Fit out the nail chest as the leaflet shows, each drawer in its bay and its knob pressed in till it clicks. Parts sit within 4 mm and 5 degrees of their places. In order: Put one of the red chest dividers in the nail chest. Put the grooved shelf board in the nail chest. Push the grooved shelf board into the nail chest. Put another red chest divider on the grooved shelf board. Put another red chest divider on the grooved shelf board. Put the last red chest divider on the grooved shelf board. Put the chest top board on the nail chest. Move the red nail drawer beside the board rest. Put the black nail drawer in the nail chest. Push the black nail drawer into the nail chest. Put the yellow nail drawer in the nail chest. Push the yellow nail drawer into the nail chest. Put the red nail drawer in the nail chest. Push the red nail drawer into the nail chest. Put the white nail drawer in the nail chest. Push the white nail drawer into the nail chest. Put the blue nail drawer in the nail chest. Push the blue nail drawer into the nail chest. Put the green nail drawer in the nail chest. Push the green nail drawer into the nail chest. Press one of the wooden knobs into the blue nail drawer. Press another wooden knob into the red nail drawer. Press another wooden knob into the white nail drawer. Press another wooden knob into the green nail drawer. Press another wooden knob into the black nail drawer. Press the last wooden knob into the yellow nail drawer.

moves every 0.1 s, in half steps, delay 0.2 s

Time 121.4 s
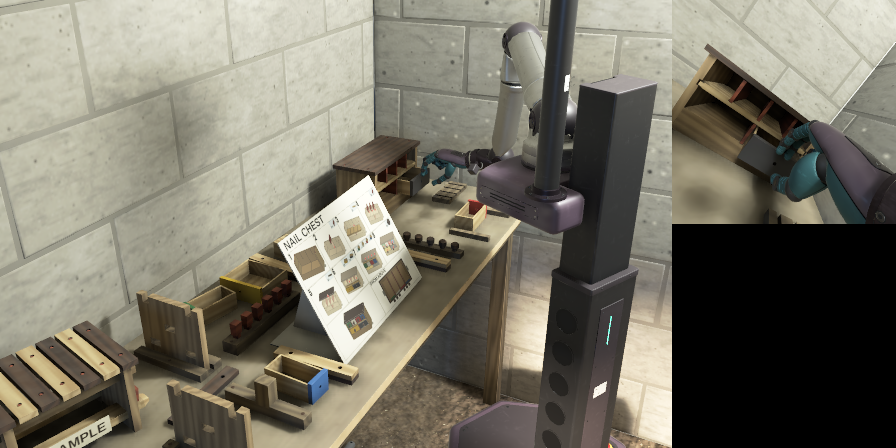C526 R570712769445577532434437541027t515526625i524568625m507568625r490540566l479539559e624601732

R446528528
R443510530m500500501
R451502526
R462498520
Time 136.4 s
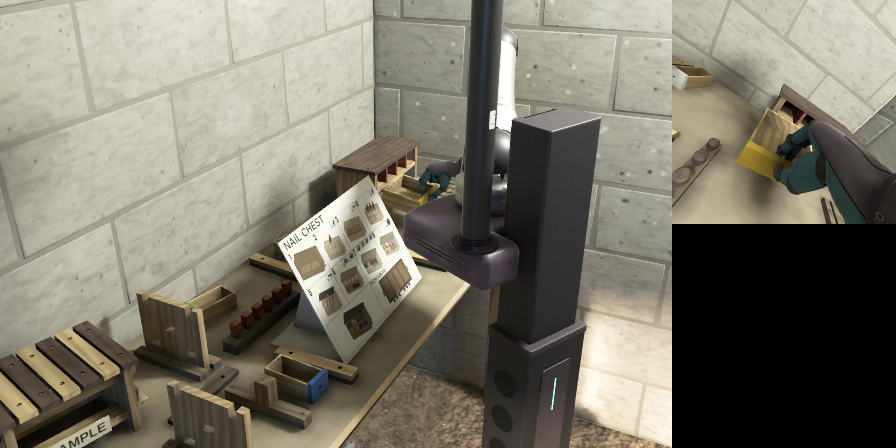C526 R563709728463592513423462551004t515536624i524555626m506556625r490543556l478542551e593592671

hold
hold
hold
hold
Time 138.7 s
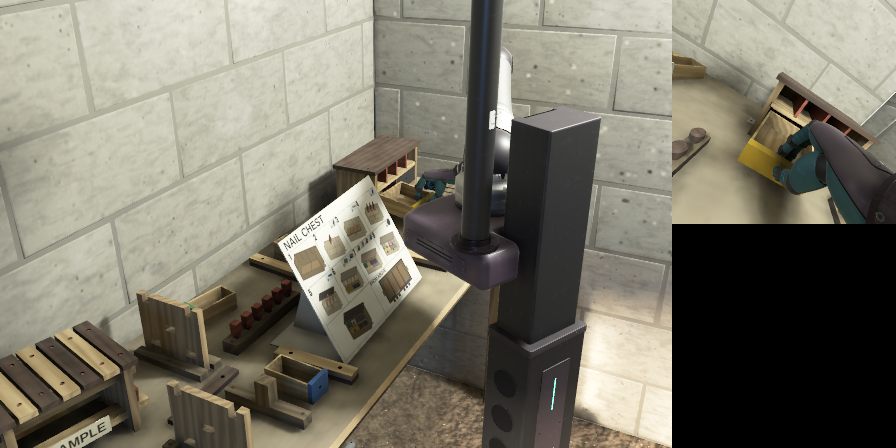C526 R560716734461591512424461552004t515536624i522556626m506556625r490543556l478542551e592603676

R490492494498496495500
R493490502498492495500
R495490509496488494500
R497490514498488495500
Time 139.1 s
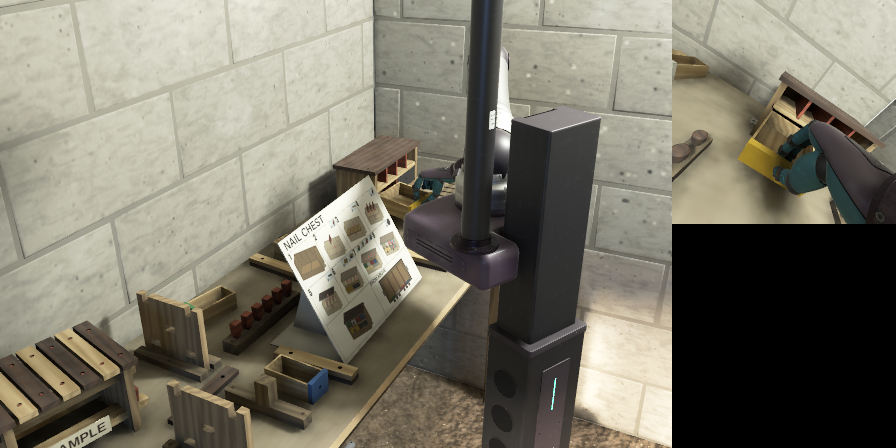C526 R558716734464593510422464552004t516536624i522556626m506556625r490543556l478542551e590601676

R496492516498490495500
R493492517498494495500t501519493m500492496
R489490517497496497500
R489492513
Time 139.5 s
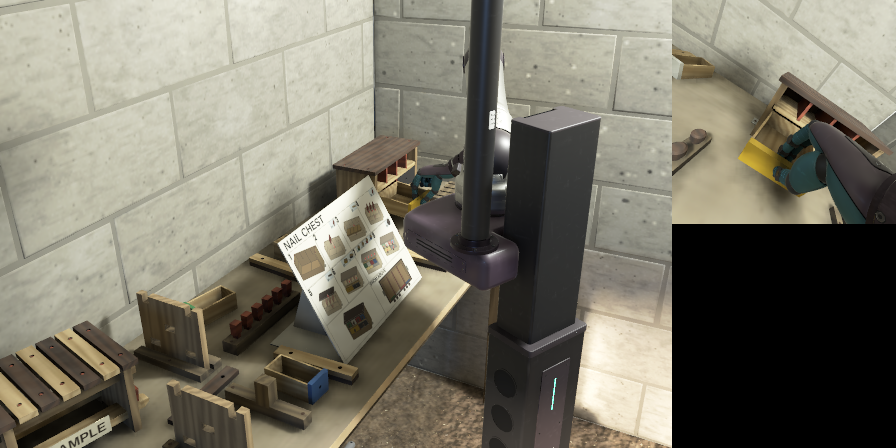C526 R558715736467594506418468548004t516536624i522556626m506556625r490543556l478542551e587602676

hold
hold
hold
hold
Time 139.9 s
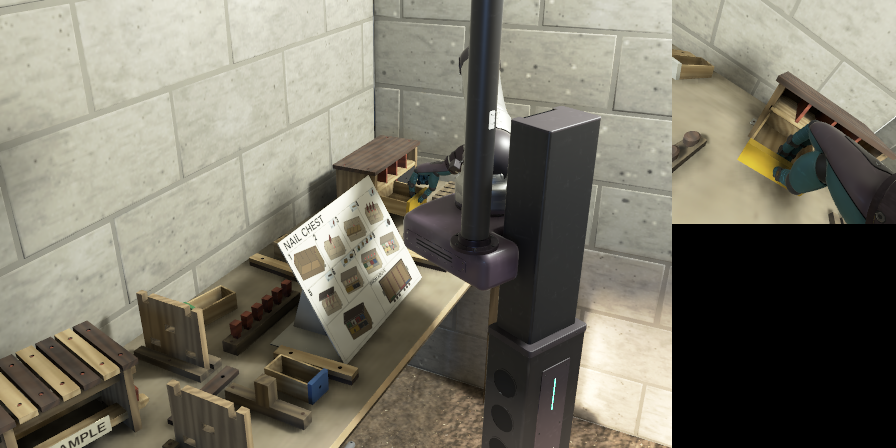C526 R556714738468594504417469547004t515536624i522556626m507556625r490543556l478542551e585602677

hold
hold
R501498496
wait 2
R484494509498500493500
R469490520494498487500
R452486529494498487500t500519493i499487495
R451488528
R457492522501500498500
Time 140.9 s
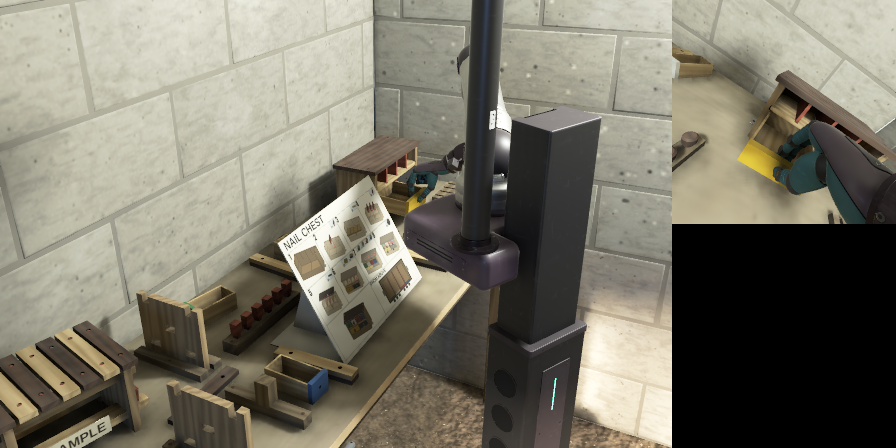C526 R555713739470595503416472547004t515536624i522556626m507556625r490543556l478542551e583602677

R466496517503500503500
R476498512504500506500
R482498508504500506500
R488498504
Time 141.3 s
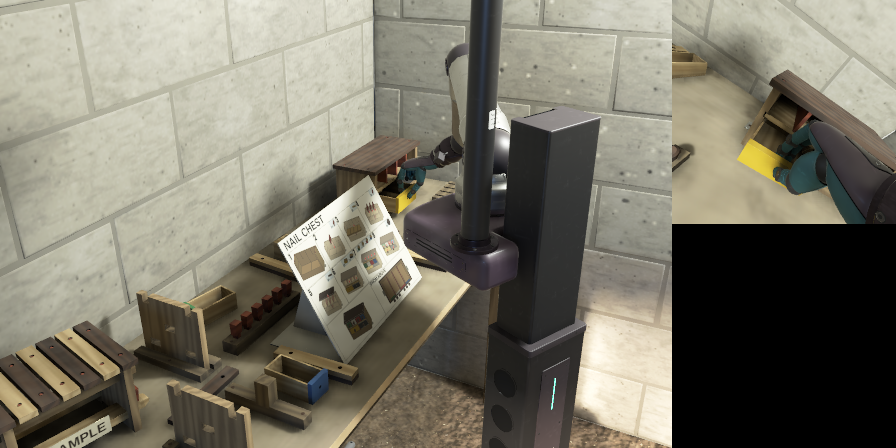C526 R548712744473596502415475547004t515536624i524556626m507556625r490543556l478542551e577602677

hold
hold
hold
hold
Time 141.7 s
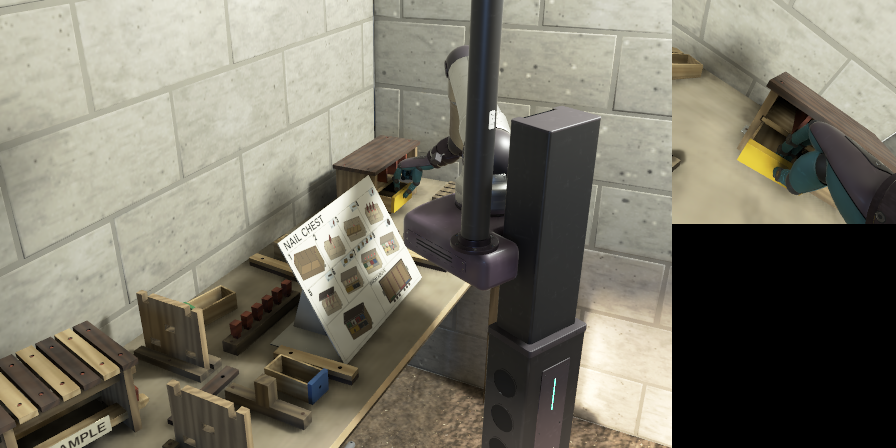C526 R545712745471596503416473547004t515536624i524556626m507556625r490543556l478542551e577604678

Rt500515495i497490496m499494497
Rt500505499i499497499m500498499
Rt500499500i500501500m500501500
Rt500497500i501503500m500503500
Rt500495500i500505500m500505500
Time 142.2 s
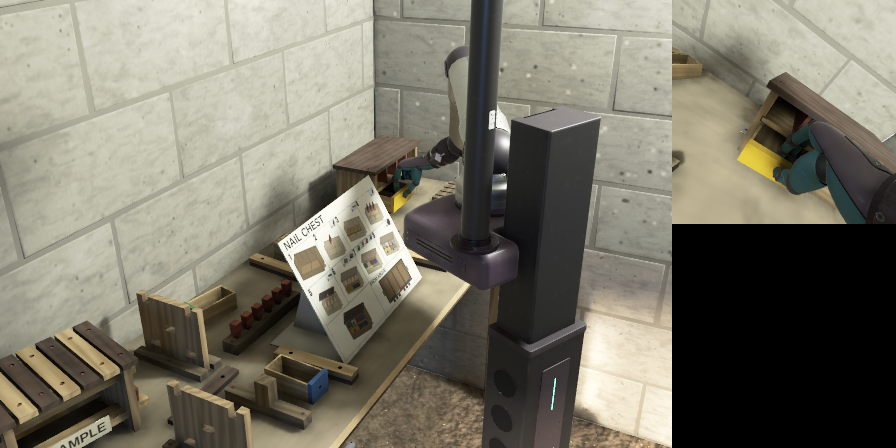C526 R545712745471596503416473547005t515535625i524556626m507556625r490543556l478542551e577604678

Rt500489500i501514500m500511500r500498503l501498502
Rt500492500i500510499l500499503
Rt500496500i499505499r500498507l501498506
Rr500500504
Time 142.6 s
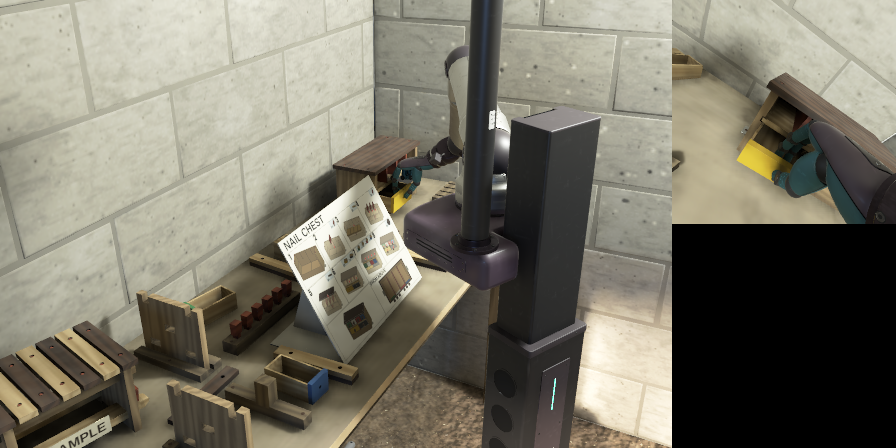C526 R545712745471596503416472547018t515529625i524563626m507562625r490543557l478541551e577604678

Rt500501500r500500503l500500502
R501496498r500500502l500500502
R502488494506502507500r500500502
R505478491513504516500r500500502
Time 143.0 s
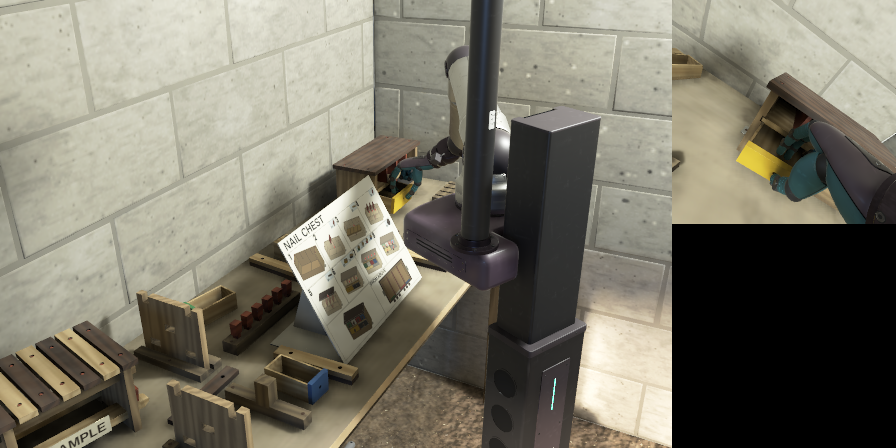C526 R545712745471596503416472547028t515525625i523568625m507568626r490541563l478540557e577604678

R515476484520506525500r500500502l500500501
R526478478526506532500
R536488473531508536500r500499501l501500501
R541502471533508536500e595538498
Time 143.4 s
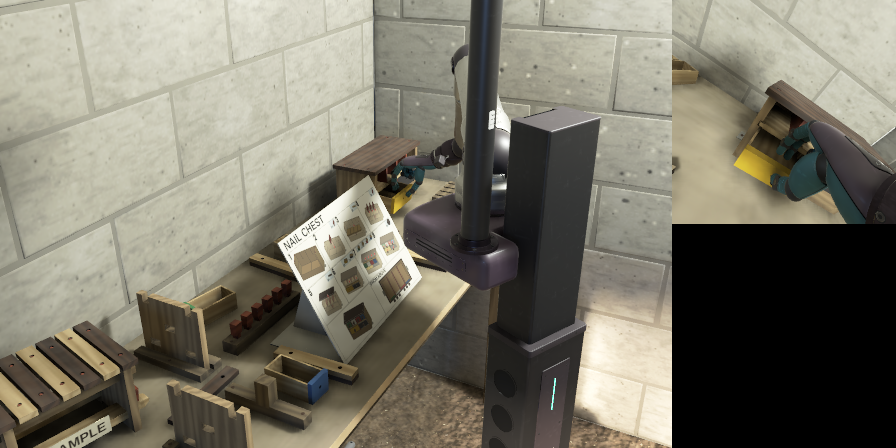C526 R546709744463592511420462546027t515526625i523568625m507568626r490541565l478539559e581602677

R539522472529508535500
R529540479527508530500
R507554492521506523500
R485558505515504517500
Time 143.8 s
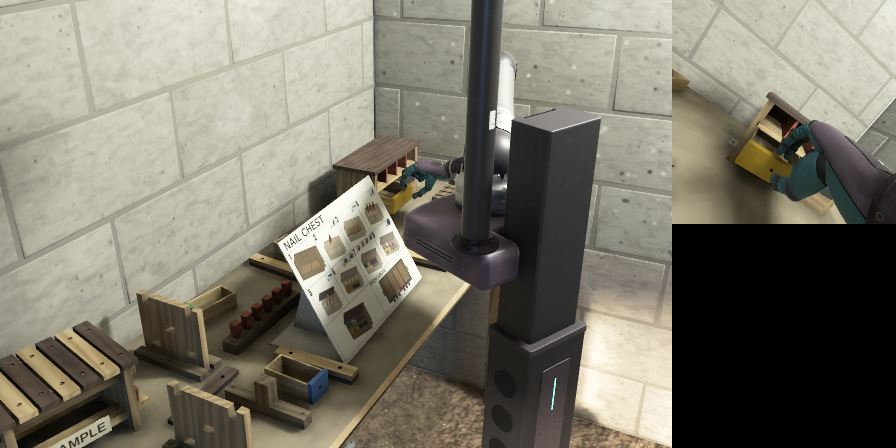C526 R551709741448582526430442541027t515526625i523568625m507568626r490540566l479539559e595607677

R460544519509502510500
R444526528m499500500
R441510531
R449502527
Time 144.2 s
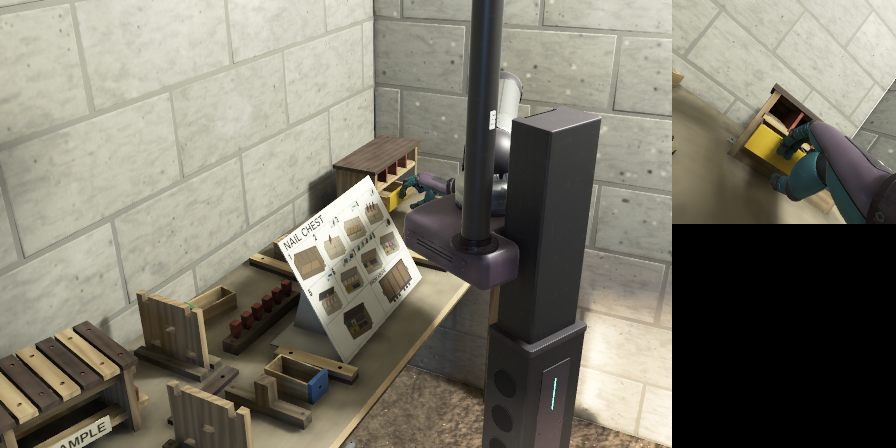C526 R549718742440572535438431537027t515526625i523568625m507568625r490540566l479539559e600620678

R462498520
R471498514
hold
hold
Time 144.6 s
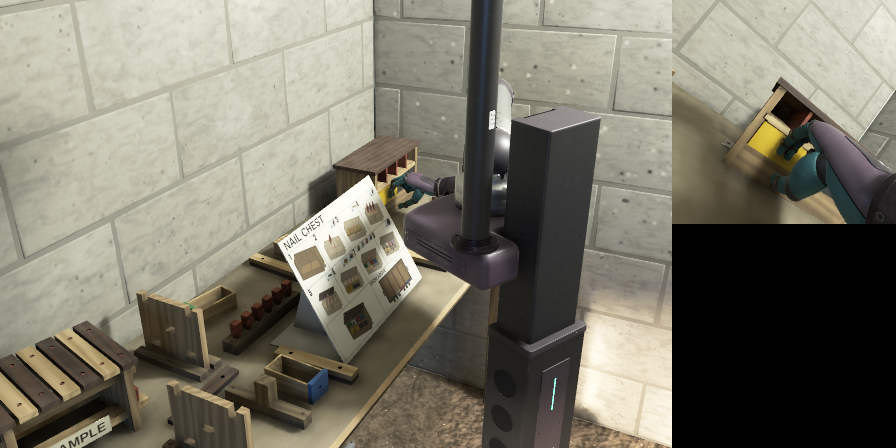C526 R542719746440572536438430537027t515526625i523568625m506568625r490540566l479539559e595624680

Rm501503501
Rm501504501
Rm501505501
Rm500506502
R507496492
R529488479m500507502
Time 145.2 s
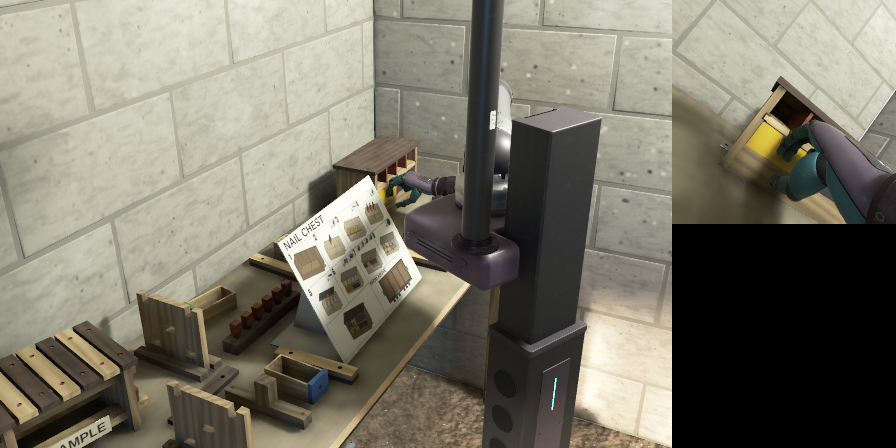C526 R540719748440571536439430537025t515526625i523568625m507564624r490540566l479539559e594624680

R563470475492498493500t500489500i500511500m500520501
R599450476479496483500t500477500i500523500m500527499
R625438486464492471500t500478500i500521500m500520499
R645438496452490462500t500486499m500508499
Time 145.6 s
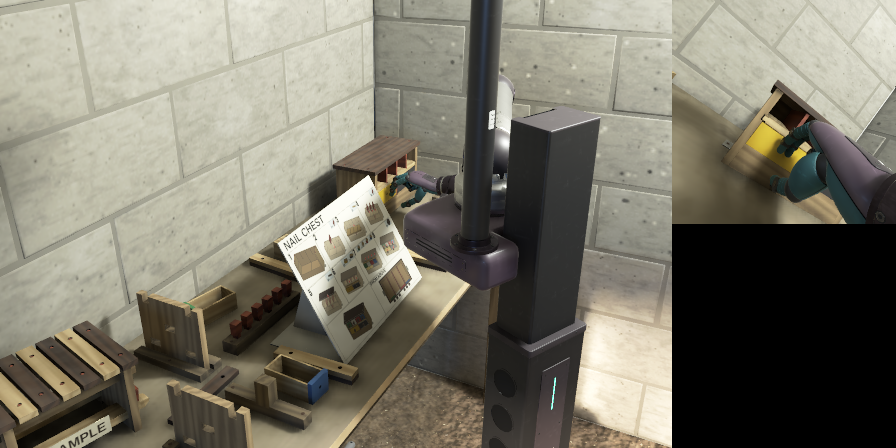C526 R545717745441573534437432538041t515520625i523575626m507579626r490540566l479539559e596622679

R656452502446490456500i500504500
R664470508445490455500
R662490507445490455500
R652506507446490457500
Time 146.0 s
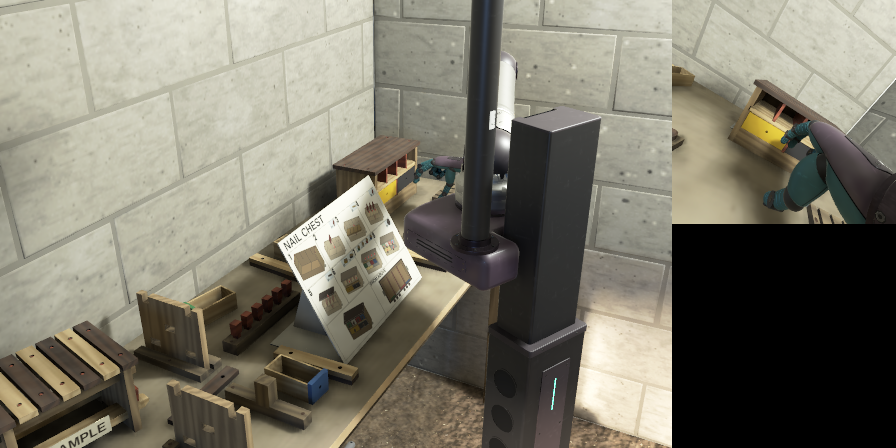C526 R569709743456589511424457548075t515502624i524592626m507593625r490540566l479539559e596607677

R630516503452492462500
R604520504462494470500
R570516501474496479500
R539510498
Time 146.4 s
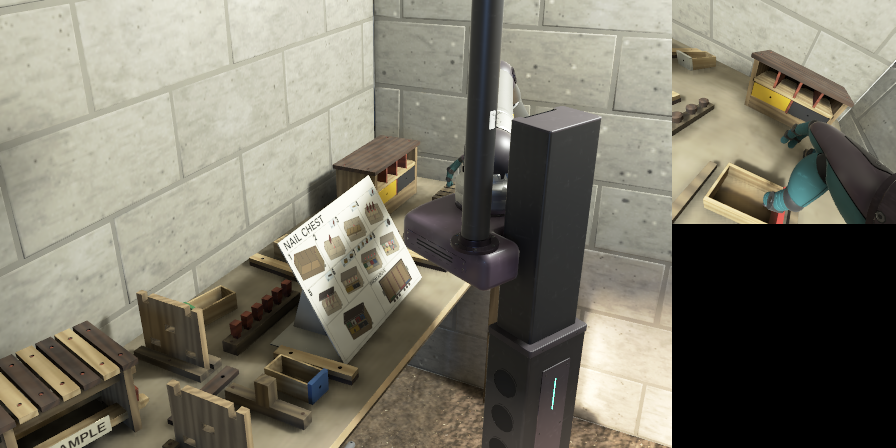C526 R594710744477596482415489552075t515502624i524592626m507592625r490540566l479539559e595613678

hold
hold
R501498498
hold
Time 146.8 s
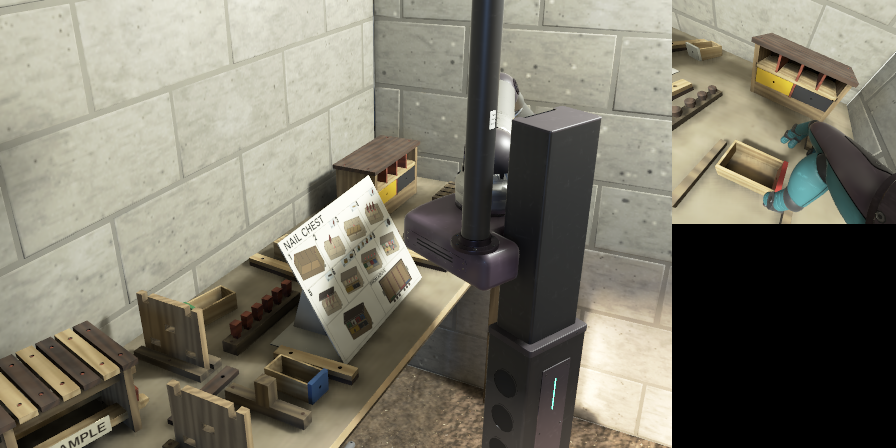C526 R601712743484595473414500551075t515502624i524592626m507592625r490540566l479539559e597621679

hold
R499516497
R499536497
R499554497501500498500e512544502
R499558497e513546501
R499554497
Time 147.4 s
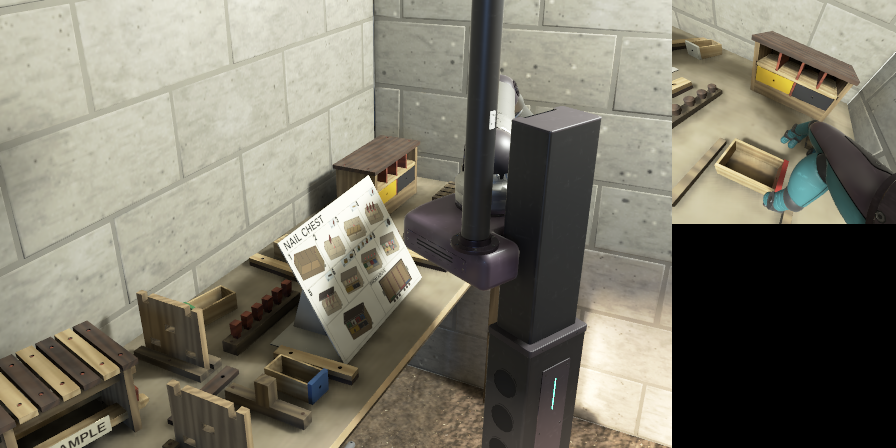C526 R601714744484595473414500551075t515502624i524592626m507592625r490540566l479539559e598623679

R499548497
R499532497
hold
hold
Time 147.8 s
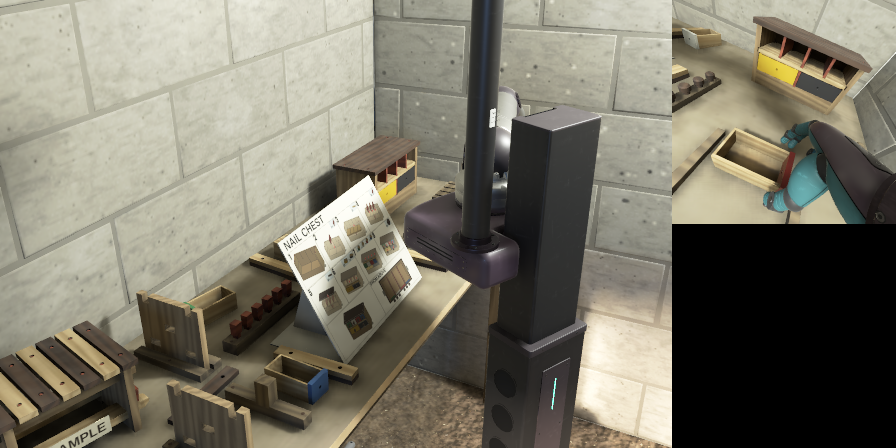C526 R601723744485595473414500551075t515502624i524592626m507592625r490540566l479539559e600630679

Rt500506500i500496499m500495500
hold
Rt500506500i500495500m500495500
Rt500505500i500493500m500495500
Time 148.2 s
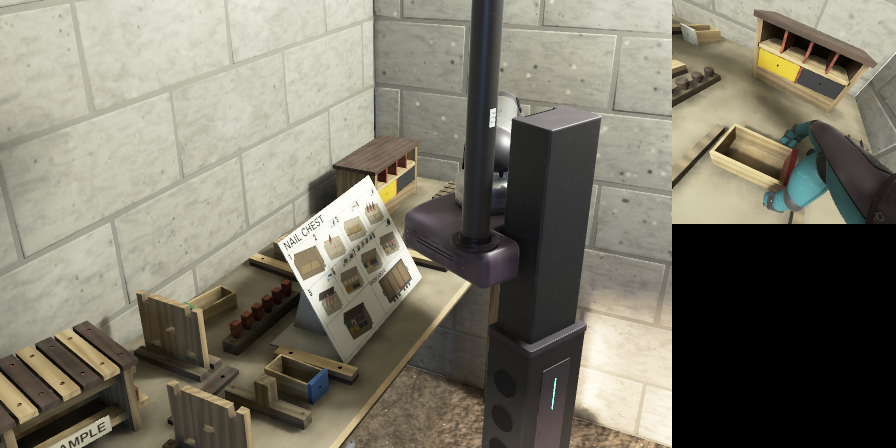C526 R601725744485595473414500551073t515503624i523591625m507591625r490540566l479539559e600632679

Rt500505500m500495500
Rt500505500i500494500m500495500
Rt500504500i500494500m500495500
Rt500499500i500500501m500495500
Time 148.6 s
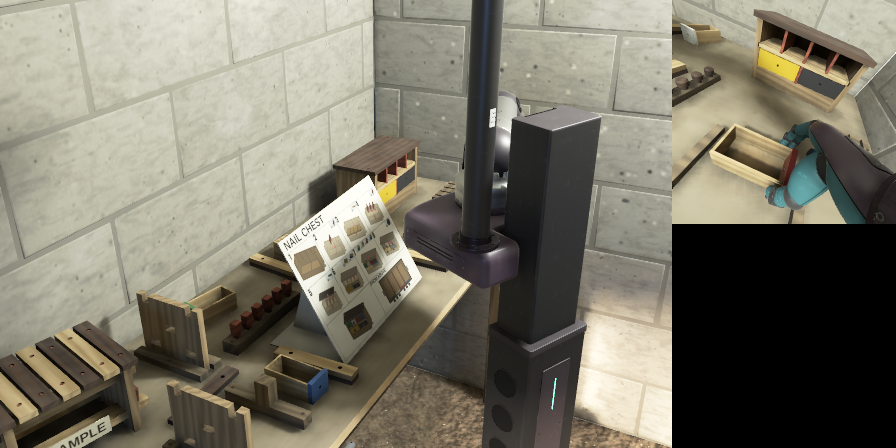C526 R601725744485595473414500551058t515510624i523583625m507584625r490540566l479539559e600632679

Rt500502500i500499500m499500500
Rt500508500i500498500m500499500r500500499l500500499
Rt500513499i500495499m500497499r500500497l500500497
Rt500513499m500495499
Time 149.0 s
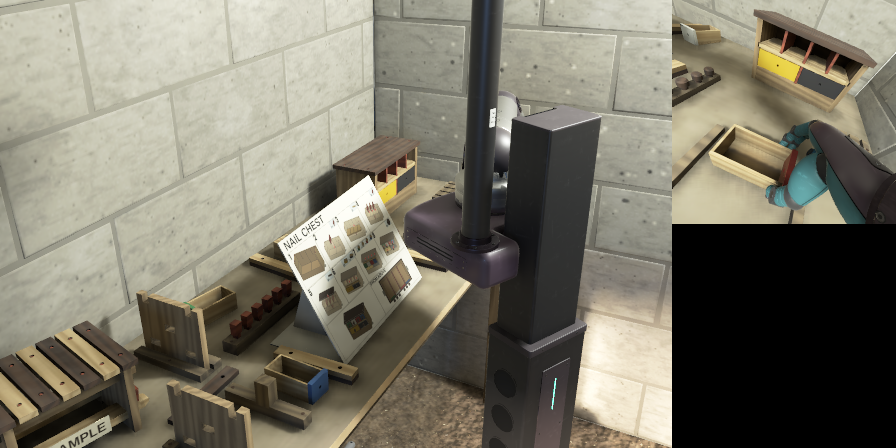C526 R601725744485595473414500551056t515510624i524581625m506581625r490540566l479539559e600632679

Ri499493500m500494499r500500497l501500497
Rt501512499r500500497
Rr500500497l501501498
Ri500493499r500500497l500500498
hold
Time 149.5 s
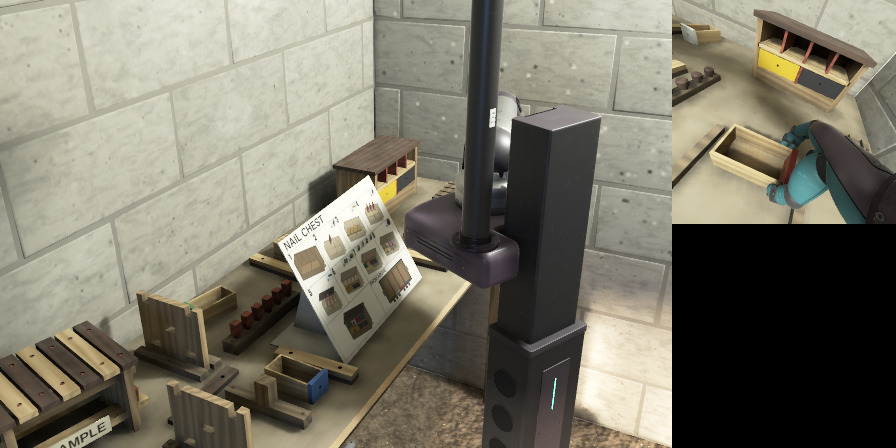C526 R601725744485595473414500551053t515512624i523581626m506581625r490540562l479539556e600632679

Rr500501497l500500498
hold
R499484497
R499456497r499501499l500501499
R494432500499508502500
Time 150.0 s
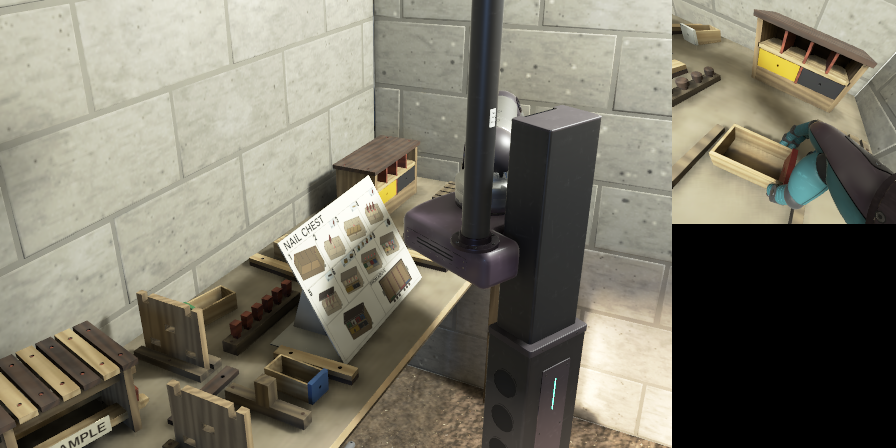C526 R601725744485595473414500551053t515512624i524581625m507581625r490541558l479540553e600632679

R486418503499526504500
R475424510496546505500r500501499l500501499
R464440514495564507500
R459458516493574508500e467406485
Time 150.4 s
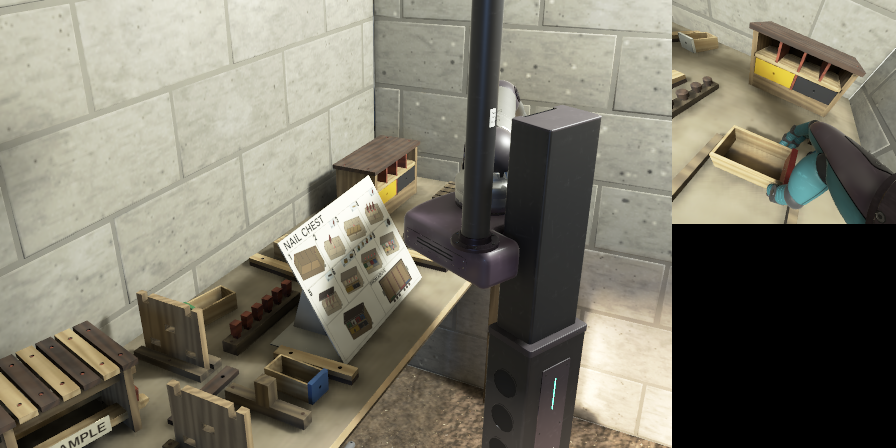C526 R600717744483595474416500555053t515512624i524581625m507581625r490541557l478541552e598624679

R457468518492580510500
R457472518494580510500
R457472518495580509500
R455472517496580509500
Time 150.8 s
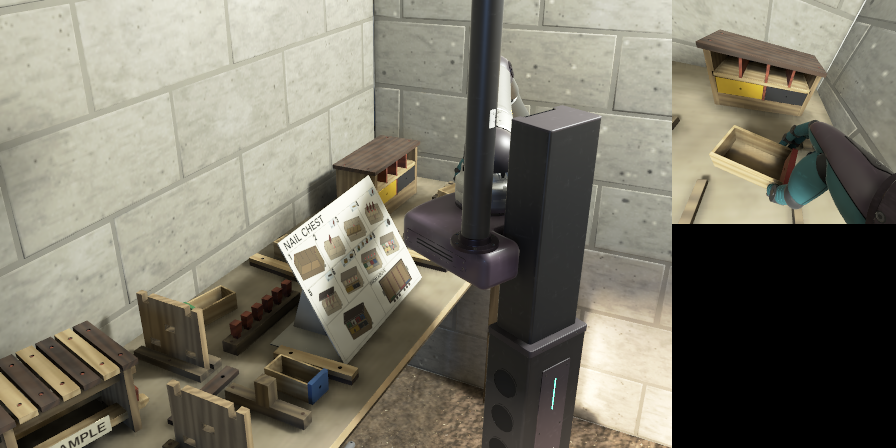C526 R594709747470593480442499582053t515512624i524581625m507581625r490542556l478542551e593608677

R456472515498582510500
R454474514500582511500
R454474514502582511500
R454476512501578509500
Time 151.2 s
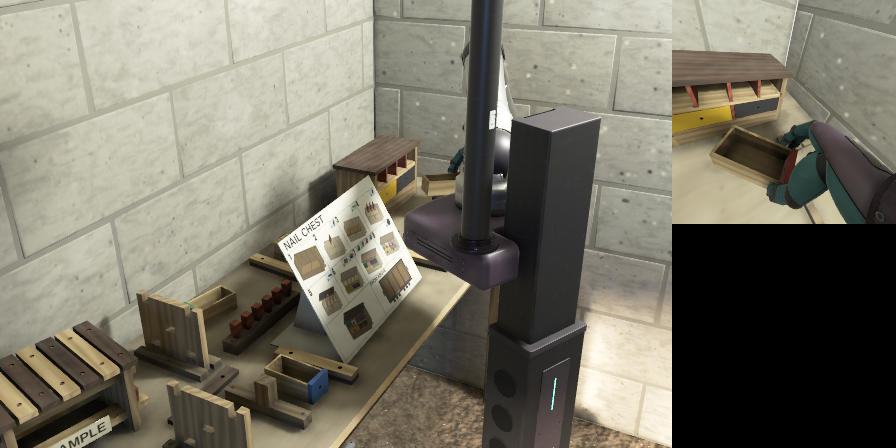C526 R586705752459591494484499599053t515512624i524581625m507581625r490542556l478542551e586596674

R457478511501574509500
R463480507499564508500
R470484506500552506500t502512499r500501499
R480488503500536504500
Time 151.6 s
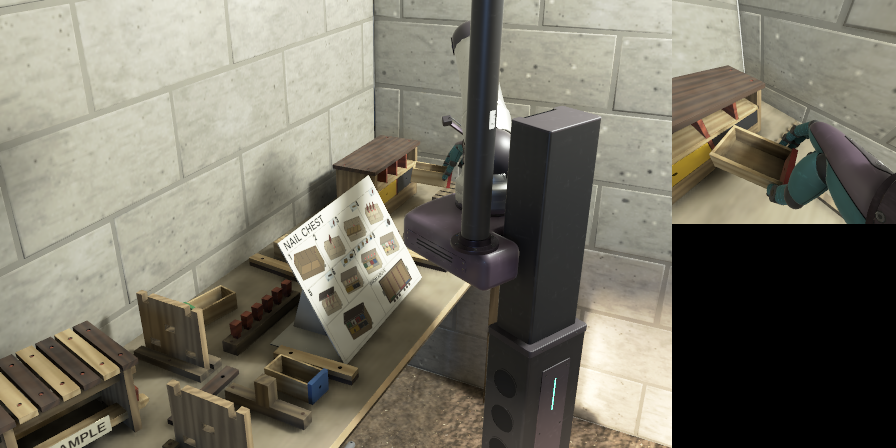C526 R579701755455588515528499596053t515512624i524581625m507581625r490542556l478542551e578587670

R489492502
hold
hold
hold
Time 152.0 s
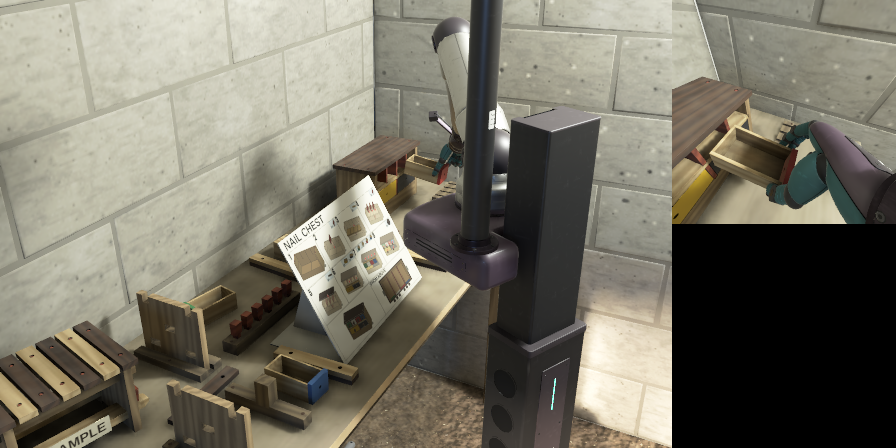C526 R575699757457587525550500586053t516512624i524581625m507581625r490543556l478542551e567585668

hold
R496500494500506500500
R493500491500514500500
R488502487500520500500
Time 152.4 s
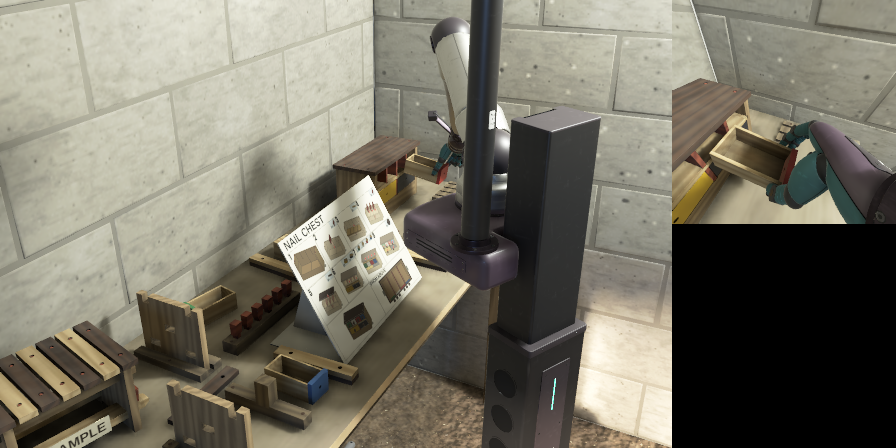C526 R575699757457587525551500586053t516512624i524581625m507581625r490543556l478542551e567585668

R484502485500524500500
R486502486500524500500
R487500489500520500500
R486500497
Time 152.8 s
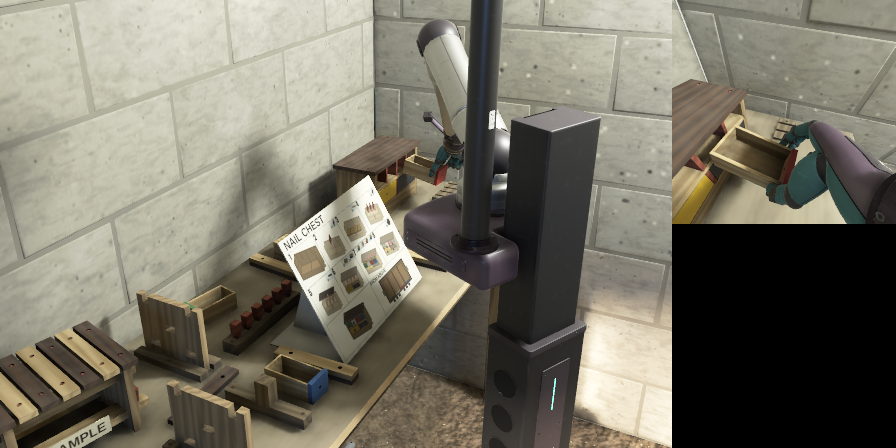C526 R573699755460587530560500580053t516512624i524581625m507581625r490543556l478542551e559586667

R483498504
R482500508
R484500509500502500500
R485502505
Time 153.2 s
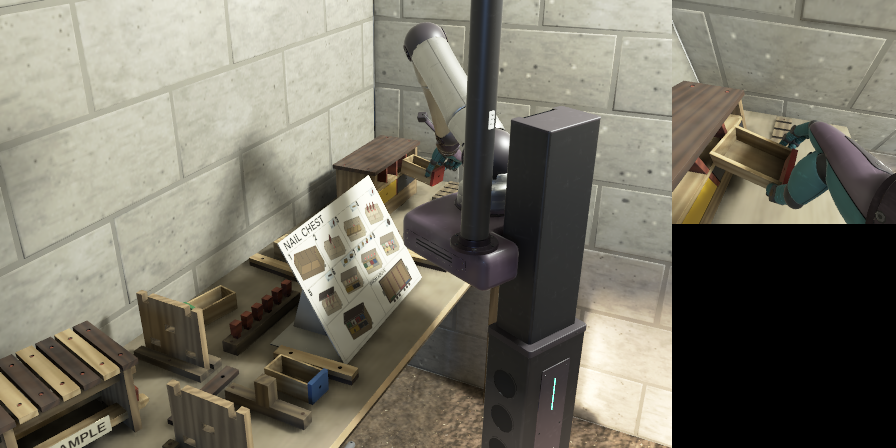C526 R571700755463587532566500576053t516512624i524581625m507581625r490543556l478542551e551587666

R489502502499500497500
R490500498498500495500
R491496496496500494500
R493494497495496496500
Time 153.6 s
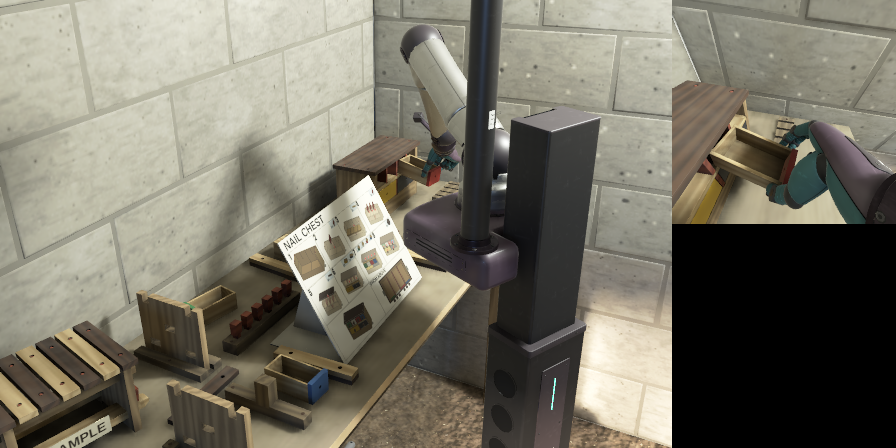C526 R568700756463587532566500575053t516512624i524581625m507581625r490543556l478542551e549588666

R495492502495492496500
R502494511497484497500
R505494519498476495500
R506494524498474495500
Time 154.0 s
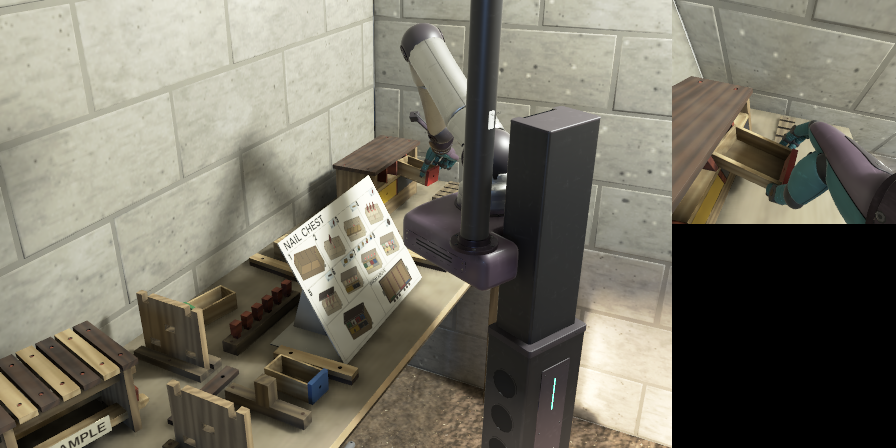C526 R567700756465589529564500577053t516512624i524581625m506581625r490543556l478542551e550587665

R504490523498478495500
R497488520498486495500
R487488516498492495500
R475488520496496494500t499513499i499493500
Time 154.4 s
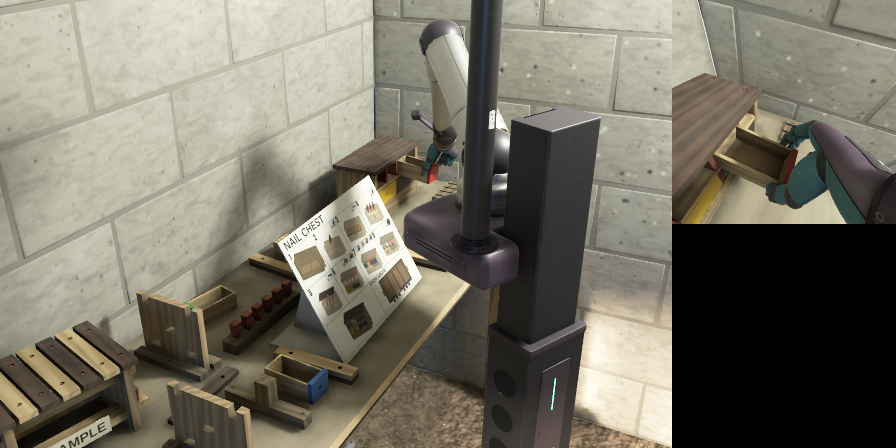C526 R568699760464591523554500584053t516512624i524581625m506581625r490543556l478542551e561586668

R463488524495498492500
R458488526495500492500
R453488527
R449492527
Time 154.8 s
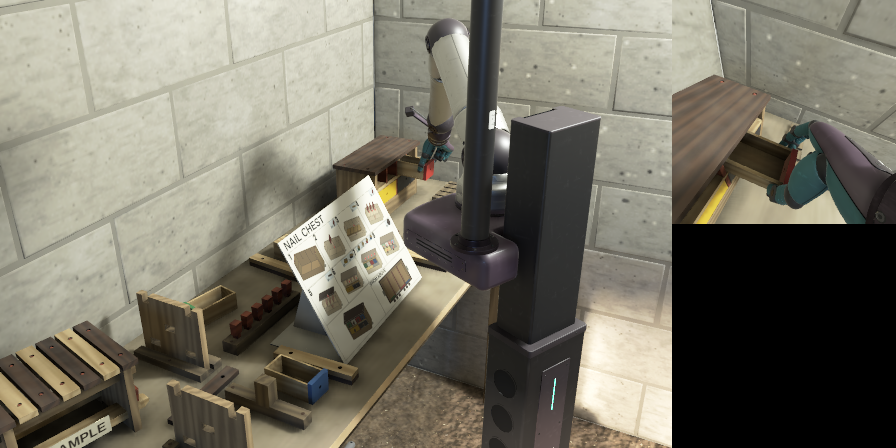C526 R564698764467593520552500586053t515512624i524580626m506581625r490543556l478542551e564586668

R449494527499500497500
R457498522t502513499
R470498516
hold
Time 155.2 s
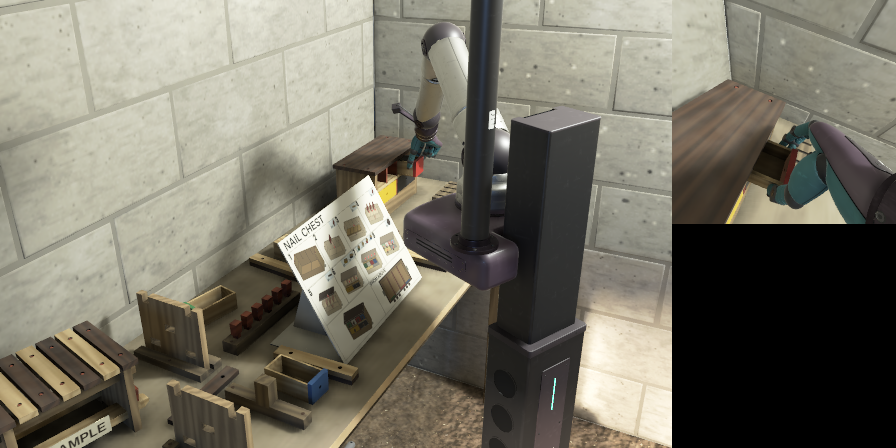C526 R556697768470594518552500586053t514512624i524580626m506581625r490543556l478542551e562588669

hold
R498498499
hold
hold
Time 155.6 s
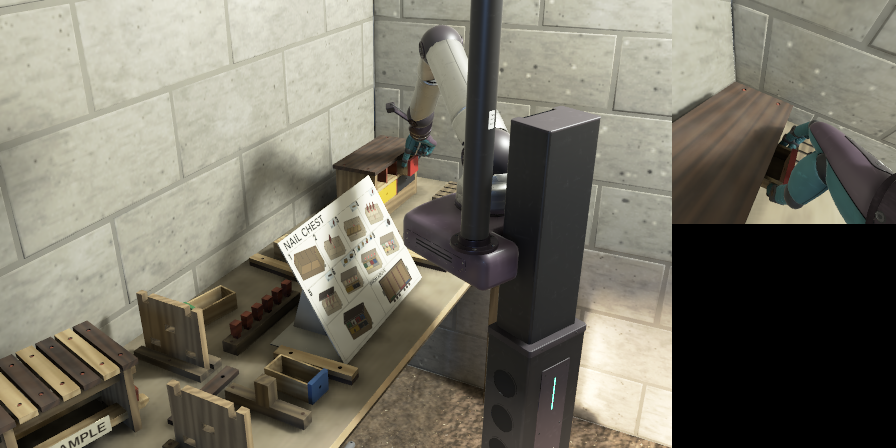C526 R553697770470594518552500586053t515512624i524580626m506581625r490543556l478542551e561590670

hold
Rt501506500i500497500m500497500
Rt499500500i500499500m500499500
Rt500498500i500502500m500502500
Rt500496500i500504500m500504500
Rt500490500i500511500m500511500r500499502l500499501
Rt500491500m500509500r500498506l501497503
Rt500495500r500499504l500499504
Rr500499503l500499503
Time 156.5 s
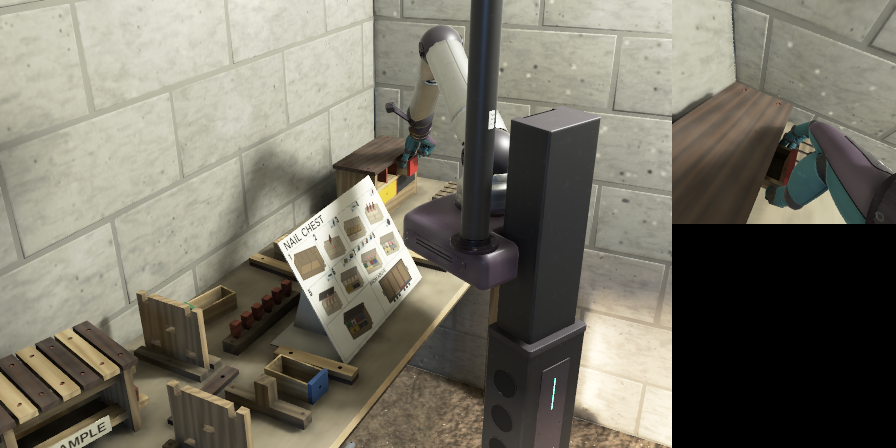C526 R553697770470594518552500586064t515507625i524586626m507586625r490542556l478542551e561590670

R510496491501500503500r500499505l500501504
R527490480504500506500l501499504
R545494468508500512500r500500504l501499504
R554504454512500520500
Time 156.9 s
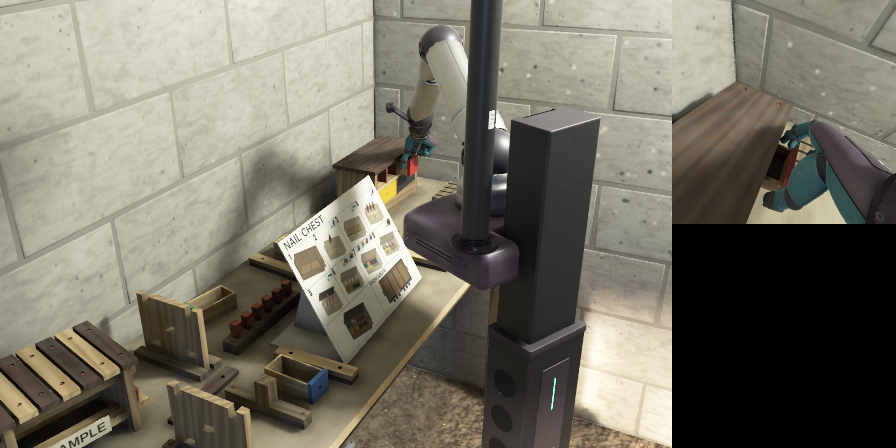C526 R553697770470594518552500586075t515501625i524592626m507592625r490540562l478540556e561590670

R537514444512500520500
R502518439e448496484
R463514451e426504482
R438510476e427512484
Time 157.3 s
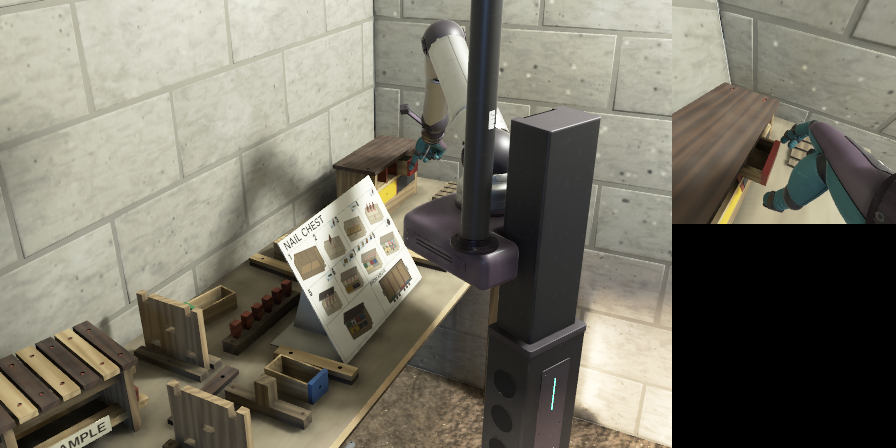C526 R560697764462590523552500586075t515501625i524592626m507592625r490540566l479539559e562586668

R435506501e445518492
R445502515
R457500518
R468498516
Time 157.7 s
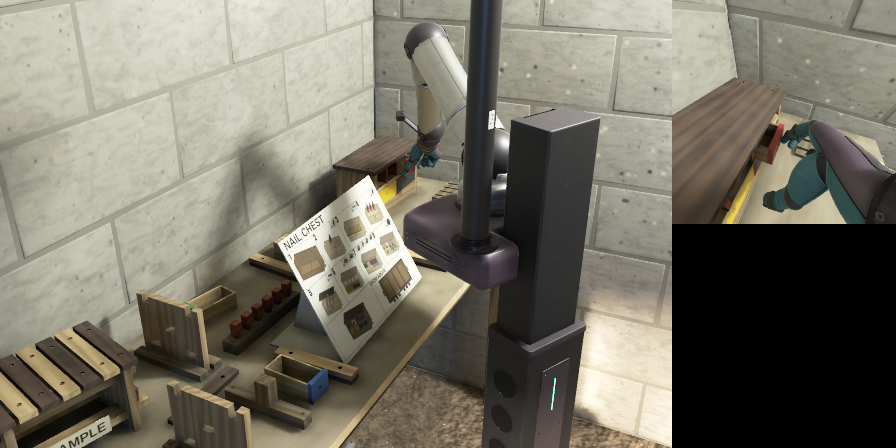C526 R552699759460588524552500586075t515501625i524592626m507592625r490540566l479539559e551587666

R477498510
hold
hold
hold
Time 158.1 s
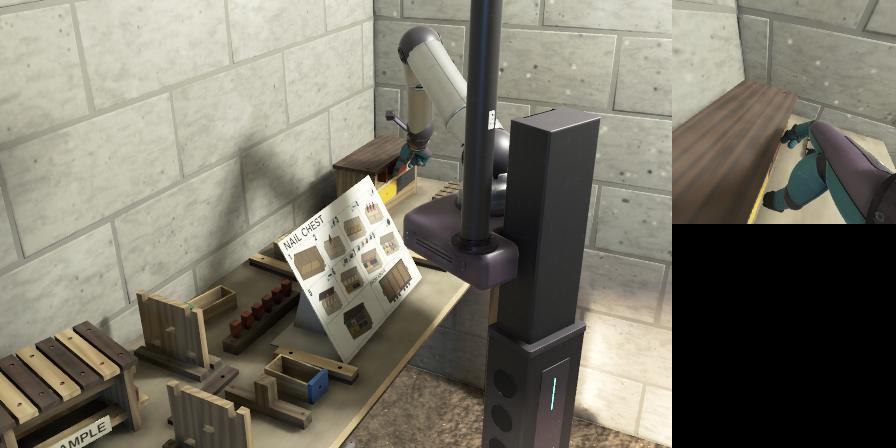C526 R546699762460588524552500586075t515501625i524592626m507592625r490540566l479539559e548589666

R520490486i501499499
R539476472i501500499
R542436463
R524398460498500499500i500501500
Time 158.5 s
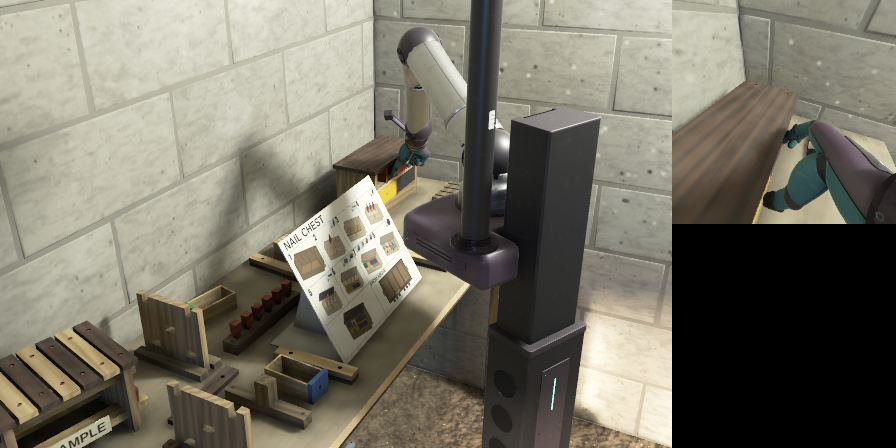C526 R546699762460588524552500586075t515501625i523592626m507592625r490540566l479539559e548589666

R493370457497502497500
R465366446496504494500
R431396424496504494500
R403436402496504494500
